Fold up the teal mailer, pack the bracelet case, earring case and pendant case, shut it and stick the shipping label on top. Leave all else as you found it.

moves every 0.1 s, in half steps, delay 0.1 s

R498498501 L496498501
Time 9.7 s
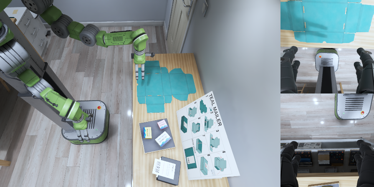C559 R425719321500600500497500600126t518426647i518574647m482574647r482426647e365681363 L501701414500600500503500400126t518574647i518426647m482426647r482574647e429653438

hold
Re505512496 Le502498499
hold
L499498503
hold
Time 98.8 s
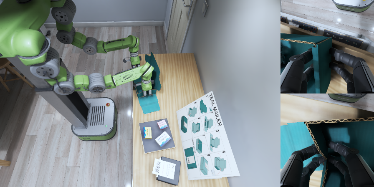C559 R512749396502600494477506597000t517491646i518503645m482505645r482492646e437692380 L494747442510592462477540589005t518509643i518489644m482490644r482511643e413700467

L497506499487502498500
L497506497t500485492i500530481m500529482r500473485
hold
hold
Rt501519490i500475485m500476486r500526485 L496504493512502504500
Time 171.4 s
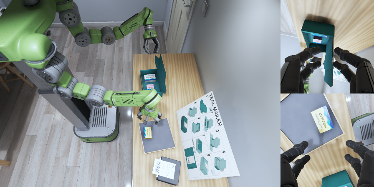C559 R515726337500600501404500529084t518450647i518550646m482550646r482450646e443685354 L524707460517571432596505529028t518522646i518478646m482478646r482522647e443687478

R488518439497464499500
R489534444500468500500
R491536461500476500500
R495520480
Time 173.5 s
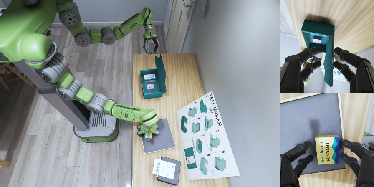C559 R513745322500600500400500498069t518456647i518541646m482541646r482459646e442697349 L524707459517571432596505529028t518522646i518478646m482478646r482522647e443687478

Rt500505500i500495500m500495500r500505500
Rt500505500i500495500m500495500r500505500
Rt500505500i500495500m500495500r500505500
Rt500505500i500495500m500495500r500505500
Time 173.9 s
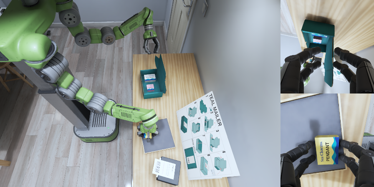C559 R513745322500600500400500498058t518463647i518536646m482536646r482464646e441697349 L524707460517571432596505529028t518522646i518478646m482478646r482522647e443687478

Rt500505500i500495500m500495500r500505500
Rt500505500i500495500m500495500r500505500
Rt500505500i500495500m500500501r500499500
Rt500503499i500496499m500496499r500504499
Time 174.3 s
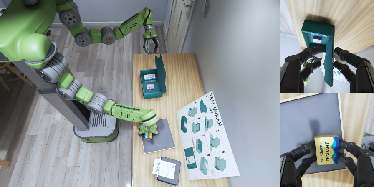C559 R513745322500600500400500498048t518468647i518532647m482532647r482468647e441697349 L524707460517571432596505529028t518522646i518478646m482478646r482522647e443687478

Rt500508498i500488497m500487497r500512497
R498496501t500513496i500480494m500479494r500521494
R498484501t500514496i500479494m500479494r500521494
R498466501
R498444501r500520495
R498432501
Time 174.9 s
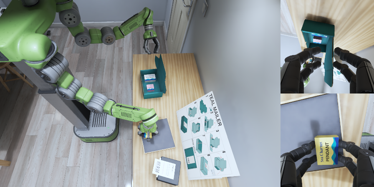C559 R513742322500600500400500498044t518470646i518530646m482530646r482470646e442695349 L524707459517571432596505529028t518522646i518478646m482478646r482522647e443687478

R498450501
R497478499
hold
hold
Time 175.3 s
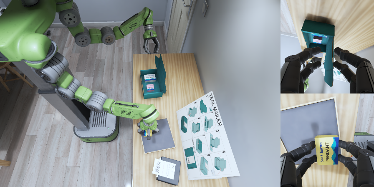C559 R513733322501600500400501498044t518470646i518530646m482530646r482470646e443691348 L524707460517571432596505529028t518522646i518478646m482478646r482522647e443687478

R501470516500508500500
R503444533500518500500
R503450552500530500500
R504476562500536500500
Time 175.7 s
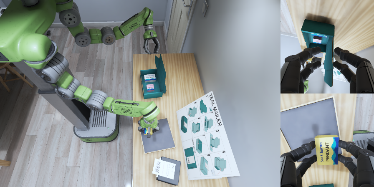C559 R513728325501600500400501504044t518470646i518530646m482530646r482470646e443688349 L524707459517571432596505529028t518522646i518478646m482478646r482522647e443687478

R506492568500538500500
R508494567501540502500
R508494567501540502500
R508494567502540499500
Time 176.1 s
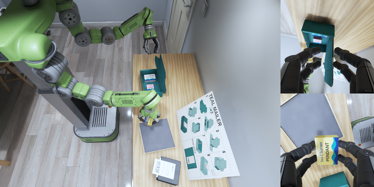C559 R515724338500600500405501530044t518470646i518530646m482530646r482470646e442684355 L524707460517571432596505529028t518522646i518478646m482478646r482522647e443687478

R508494567502540499500
R506494568500538500500
R503496571500538500500
R501498576502538499500
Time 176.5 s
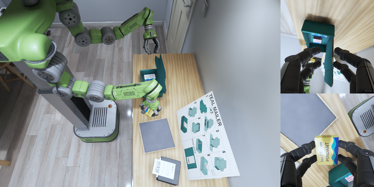C559 R517723352500600499417500556044t518470646i518530646m482530646r482470646e442681360 L524707460517571432596505529028t518522646i518478646m482478646r482522647e443687478

R499498583502540499500
R496498588502540499500
R492500589500540500500
R491502592500540500500
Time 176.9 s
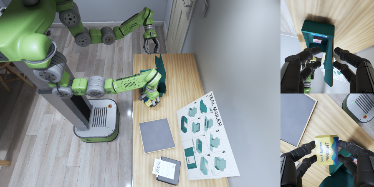C559 R517723367500600499434501575044t518470646i518530646m482530646r482470646e441678366 L524707460517571432596505529028t518522646i518478646m482478646r482522647e443687478

R491500592502538499500
R491500592502538499500
R491500592502540499500
R495502590502540499500
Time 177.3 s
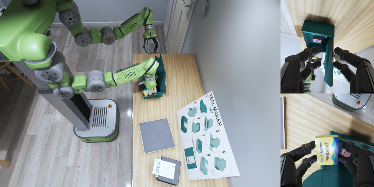C559 R515724388501600499460501592044t518470646i518530646m482530646r482470646e441676373 L524707460517571432596505529028t518522646i518478646m482478646r482522647e443687478

R508510586502536499500
R521524573503530501500
R530556545502518499500
R529580517
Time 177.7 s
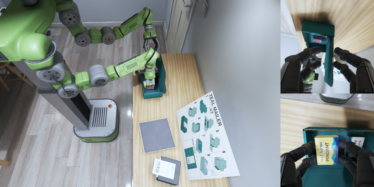C559 R517726406500600499485501599044t518470646i518530646m482530646r482470646e445673380 L524707460517571432596505529028t518522646i518478646m482478646r482522647e443687478

R517568501
R505536496
R498516494
R497514497
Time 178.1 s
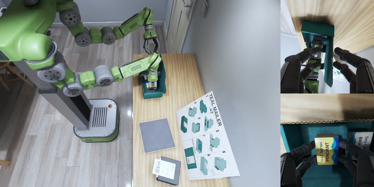C559 R522739409500600499488501599044t518470646i518530646m482530646r482470646e449677382 L524708460517571432596505529028t518522646i518478646m482478646r482522647e443687478

R497508499
hold
hold
hold
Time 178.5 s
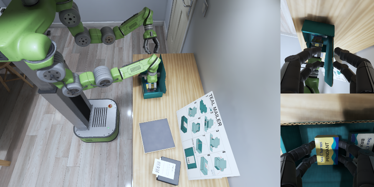C559 R521741409500600500488500599044t518470646i518530646m482530646r482470646e448679382 L524707460517571432596505529028t518522646i518478646m482478646r482522647e443687478

hold
R497498497
R496498495
hold
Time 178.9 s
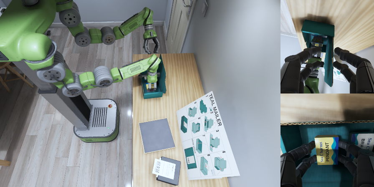C559 R521741408501600500488500599044t518470646i518530646m482530646r482470646e448679382 L524707460517571432596505529028t518522646i518478646m482478646r482522647e443687478

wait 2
R497500497t500507499i500490498m500490498r500510498
Rt500499500i500499500m500499500r500501500
Ri500501500m500501500r500499500
Rt500499500i500501500m500501500r500499500
R499498498t500498500i500502500m500502500r500498500
Rt500498500i500502500m500502500r500498500
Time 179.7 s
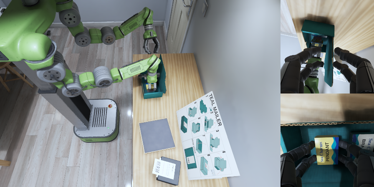C559 R521741408501600500488500599048t518468646i518532646m482532646r482468646e448679381 L524707460517571432596505529028t518522646i518478646m482478646r482522647e443687478

Rt500493500i500507500m500507500r500493500
Rt500494500m500506500
Rt500496500
hold
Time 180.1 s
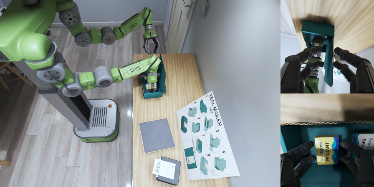C559 R521741408500600500488500599056t518464646i518535646m482536646r482465646e448679381 L524708460517571432596505529028t518522646i518478646m482478646r482522647e443687478

hold
hold
R495484498
R493456498
R491432499
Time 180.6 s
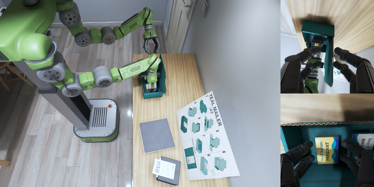C559 R521739408501600500488500599062t518461646i518539646m482539646r482461646e448679381 L524708460517571432596505529028t518522646i518478646m482478646r482522647e443687478

R489426498
R491442499
R496470499
hold
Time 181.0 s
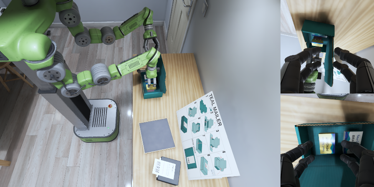C559 R519726408501600500488500599062t518461646i518539646m482539646r482461646e447673381 L524707460517571432596505529028t518522646i518478646m482478646r482522647e443687478

R499498498
hold
R497494497 L497494499
R497482497e505482502 L497480499e503478501
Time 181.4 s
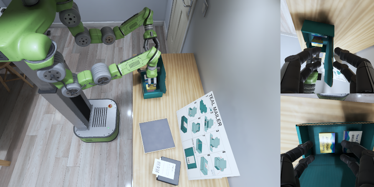C559 R520726408501600500488500599062t518461646i518539646m482539646r482461646e447672381 L524708460517571432596505529028t518522646i518478646m482478646r482522647e443687478

R497464499e505464502 L497464499e503460501
R497450499e504448501 L497450497e502446499
R496448499e504446501 L495446498e502446499
R497450499e504450501 L497448499e503448501
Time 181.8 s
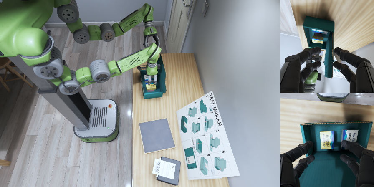C559 R520718408500600500488500599062t518461646i518539646m482539646r482461646e447666381 L524700460517571432596505529028t518522646i518478646m482478646r482522647e443680478

R497458499e504460501 L497460499e503460501
R497476497 L497476499e504478501
Le504494501
R499498498
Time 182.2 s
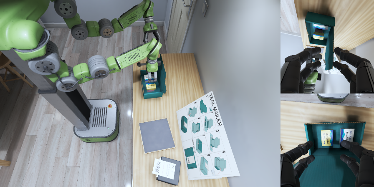C559 R519712408500600500488500599062t518461646i518539646m482539646r482461646e447657381 L523693460517571432596505529028t518522646i518478646m482478646r482522647e443672478

hold
hold
R496498495500498500500i500499500m500499500r500501500 L499502498
R493496479504486499500t500506500i500494500m500494500r500506500 L503530497501492497500
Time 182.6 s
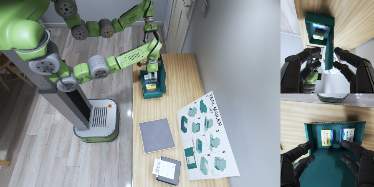C559 R520711408500600500488500599062t518461646i518539646m482539646r482461646e447657381 L524693460517571432596505529028t518522646i518478646m482478646r482522647e443672478

R491494461510472499500t500512500i500488500m500488500r500512500 L508560493501484496500
R491494448512464498500t500512500i500488500m500488500r500512500 L510578492502480493500
R490494446514464497500t500512500i500488500m500488500r500512500 L512576492502480493500
R491494448512464498500t500502500i500497500m500496500r500503500 L507548496502486495500
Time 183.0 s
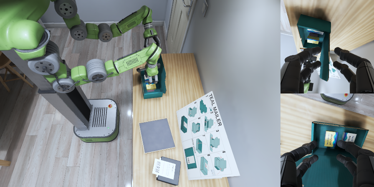C559 R519711402501600505472495596043t518471646i518530646m482530647r482470646e444660377 L526704459525571434593503537028t518523646i518478646m482478646r482522647e439679477

R491494450512464498500t500507499i500490498m500490498r500510498
R492494452512464498500t500502500i500497500m500497500r500503500
R495494453512464498500t500505499i500494499m500494499r500506499
R500494458512464498500t500500501i500501501m500501501r500499501
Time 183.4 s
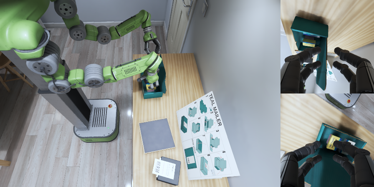C559 R517710390500599516445487583027t518479646i518521646m482521646r482479646e442662371 L527710459530571436590500543028t518523646i518478646m482478646r482522647e437683475

R507496464511464496500
R516494473512464492500
R525494481511466490500
R532492487513466489500
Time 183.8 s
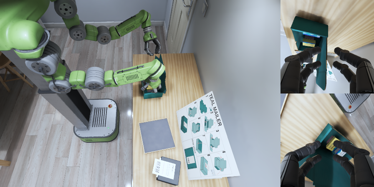C559 R520709384499597524425483564028t518478647i518522646m482521646r482478646e444662366 L527710459530571436590500543028t518523646i518478646m482478646r482522647e437683475

R532494489513466489500
R532494489513466487500
R532494489513466487500
R532492489513466487500
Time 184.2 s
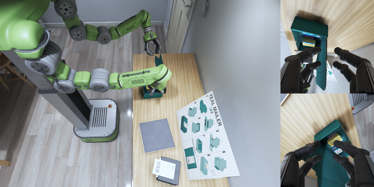C559 R527708382499594533411484542028t518478647i518522646m482521646r482478646e451662363 L527710459530571437590500543028t518523646i518478646m482478646r482522647e437683475

R532492489513466487500
R532492489513468487500
R533494491513468487500
R533494491513466487500
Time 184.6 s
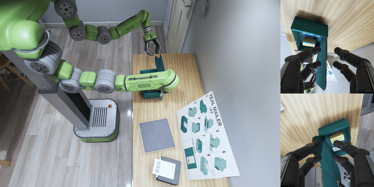C559 R534706380497591541402489518028t518478647i518522646m482521646r482478646e458660360 L527710459530571437590500543028t518523646i518478646m482478646r482522647e437683475

R533494491513466487500
R532494489513466487500
R530494490511470488500
R519494494506480492500
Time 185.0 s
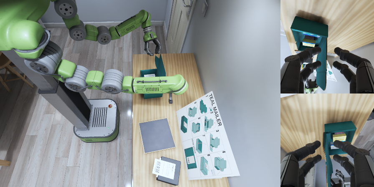C559 R542706379493587548400496492028t518478647i518522646m482521646r482478646e468656357 L527710459530571437590500543028t518523646i518478646m482478646r482522647e437683475

hold
hold
R494496502499502498500
hold
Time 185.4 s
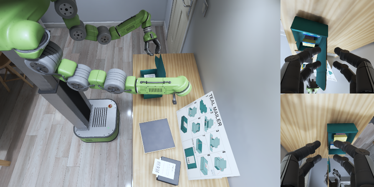C559 R544705378492587549401499486028t518478647i518522646m482521646r482478646e471653356 L527710459530571437590500543028t518523646i518478646m482478646r482522647e437683475

hold
hold
hold
R498498501 L499498498
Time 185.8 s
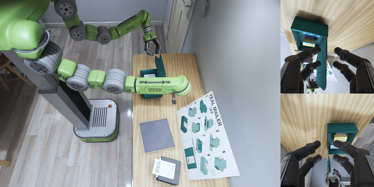C559 R544705378493587549401499486028t518478647i518522646m482521646r482478646e471654356 L527710459530571436590500543028t518523646i518478646m482478646r482522647e437683475

hold
R496498501
L497498499
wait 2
R494524513502502499500 L508520480
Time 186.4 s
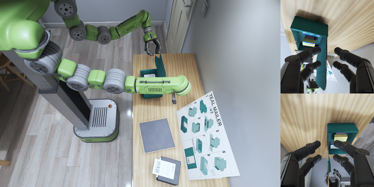C559 R544705378493587549401499486028t518478647i518522646m482521646r482478646e471654356 L527710458530571436590500543028t518523646i518478646m482478646r482522647e437683475

R492550526 L516542461499498498500
R491568535500502500500 L521552451
R495558534 L520548453
R493538522 L511532471
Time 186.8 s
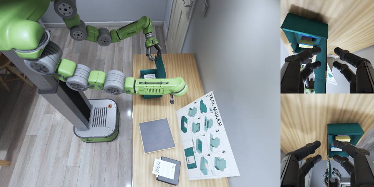C559 R543715384493587550401499488028t518478647i518522646m482521646r482478646e470659358 L531718451531571436590500543028t518523646i518478646m482478646r482522647e437685473

L502510489
hold
L496498499500500500500
hold
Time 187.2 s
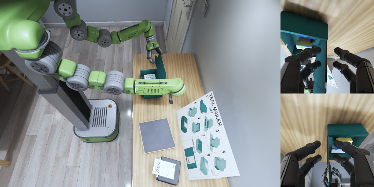C559 R542719386494587549401500488028t518478647i518522646m482521646r482478646e469662360 L532721448531571437590500544028t518523646i518478646m482478646r482522647e438686472

Rt500504500i500498500m500497500r500502500 Lt500498500i500502500m500502500r500497500
Rt500506500i500495500m500495500r500504500 Lt500496500i500504500m500505500r500495500
Lt500496500
Rt500506500i500495500m500495500r500504500 Lt500496500i500504500m500505500r500495500
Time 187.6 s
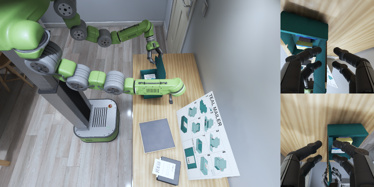C559 R542719386494587550401500488021t518482647i518519646m482519647r482480646e469662360 L532721448531571436590500544023t518520646i518481646m482480646r482519647e438686472

Rt500506500i500495500m500495500r500504500 Lt500496500i500504500m500505500r500495500
Rt500506500i500495500m500495500r500504500 Lt500496500i500504500m500505500r500495500
Rt500506500i500495500m500495500r500504500 Lt500496500i500504500m500505500r500495500
R498498501t500506500i500495500m500495500r500504500 Lt500496500i500504500m500505500r500495500
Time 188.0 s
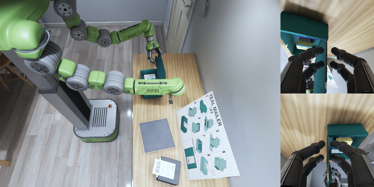C559 R542719386494587550401500488009t518489647i518514646m482513647r482485646e469662360 L532721448531571436590500544014t518515646i518485646m482486646r482514647e438686472

Rt500506500i500495500m500495500r500504500 Lt500496500i500504500m500505500r500495500
Ri500495500m500495500r500504500 Lt500496500i500504500m500505500r500495500
Rt500501499i500498500m500499500r500505500 Lt500496500i500504500m500505500r500495500
Ri500500499m500501500r500505500 Lt500496500i500504500m500505500r500495500
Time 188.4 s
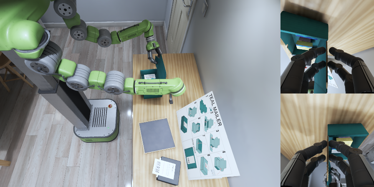C559 R543718386494587550401500488000t518494648i518510647m482509647r482489646e469662360 L532721448531571436590500544005t518510646i518489646m482491647r482508647e438686472

Ri500500499r500505500 Lt500496500i500504500m500500499r500499499
Rr500505500 Lt500496500i500500501m500500499r500500499
Rt500507497i500490496m500490496r500507496 Lt500497498i500506497m500508496r500492496
Rt500512494i500480491m500480491r500515492 Lt500492495i500515492m500518492r500483492
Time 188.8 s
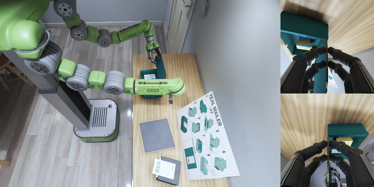C559 R543719386494587550401500488001t518494647i518511647m482511647r482493647e469662360 L532721448531571436590500544001t518507647i518490647m482491647r482508647e438686472

Rt500517491i500473486m500474486r500521487 Lt500486492i500524486m500527486r500475487
Ri500475487 Lt500485492i500524487m500526486r500475486
Ri500477488r500521488 Li500522488
Rm500477488
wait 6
R496498499500504500500 L498498501500498500500
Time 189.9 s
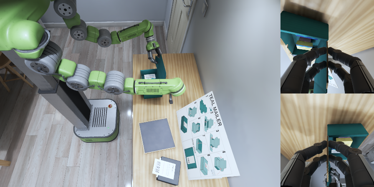C559 R543719386494587549401500488000t518495646i518508646m482507646r482494646e469662360 L532721448531571436590500544000t518506645i518493646m482493646r482506646e438686472

R491498499500516500500 L493498498500488500500
R487500498500528500500 L488498496500478500500
R482500498499534498500 L485498494501472497500
R480500498501538497500 L485500493501470497500
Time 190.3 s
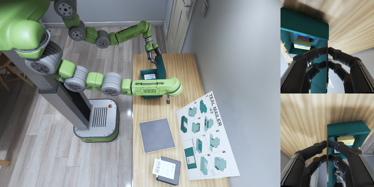C559 R542719386499587550400500498000t518495646i518508646m482507646r482494646e465665360 L532721448535571439586500550000t518506645i518493646m482493646r482506646e434688470

R481502500502538499500 L487500494499468498500
R484502503502538499500 L489502493499468498500
R487502505500538500500 L491502492499468498500m500524487r500475486
R487502505502540499500 L491502492500468500500
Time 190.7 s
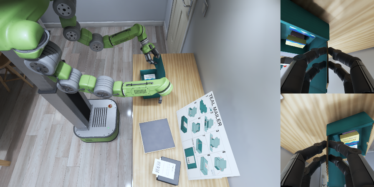C559 R539719386515587548404501528000t518495646i518508646m482508646r482494646e454673361 L530721447551570450571499570000t518506646i518493645m482493646r482506646e424692467

R485502505502540499500 L491502492500470500500
R486502507502538499500 L490502491499470498500
R486502509502538499500 L490502491499468498500
R488502508502538499500 L492502490499468498500
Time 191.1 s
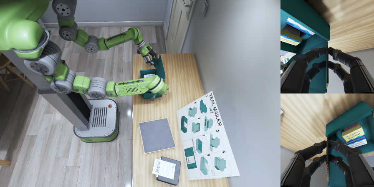C559 R537719386528586542415502553000t518495646i518508646m482508646r482494646e444678362 L528721446561570462554499584000t518506646i518493645m482493646r482506646e416694464

R489502510501538497500 L492502490499468498500
R489502510501538497500 L494502489499468498500
R489502510504540499500 L494502487499468498500
R489502512504540499500 L496502489499468498500
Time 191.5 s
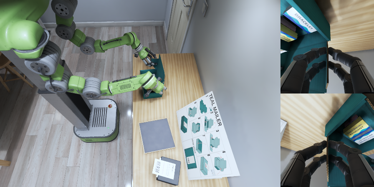C559 R535719388540586533433503574000t518495646i518508646m482508646r482494646e436682365 L527721444569569477533498594000t518506646i518493645m482493646r482506646e410695463

R489502512503538497500 L496502489497468499500
R490502514503538497500 L495502487497468499500
R492502513503538497500 L495502487499468496500
R492502513503538497500 L496502489499470496500
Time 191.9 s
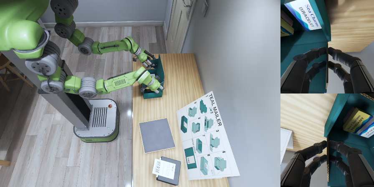C559 R533719389549584522456502590000t518495646i518508646m482507646r482494646e429684367 L527721442573568493511499599000t518506646i518493645m482493646r482506646e407695461

R493502515503538497500 L496502489499470496500
R493504515503538497500 L498502488499468496500
R493504515504538494500 L497504486498468494500
R492506513506538492500 L495504487497468492500
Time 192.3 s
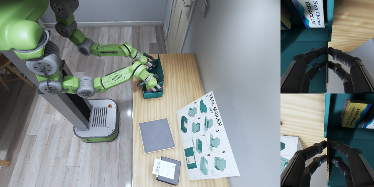C559 R532719391555583510482501598000t518495646i518508646m482507646r482494646e425685369 L526722441575565509489499599000t518506646i518493645m482493646r482506646e407695460

R490506514507538489500 L494506487497470491500
R490506514506534487500 L495506487498472488500
R493506511503522490500 L497504491499482490500
L499502496499492496500
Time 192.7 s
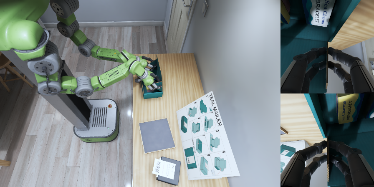C559 R531720393562578498507497600000t518495646i518508646m482507646r482494646e421687371 L526722439577559524469502595000t518506646i518493645m482493646r482506646e409696458

hold
R499502503
hold
R496504501502500495500 L495504498501500496500
R490510501504498486500 L490508497502500487500
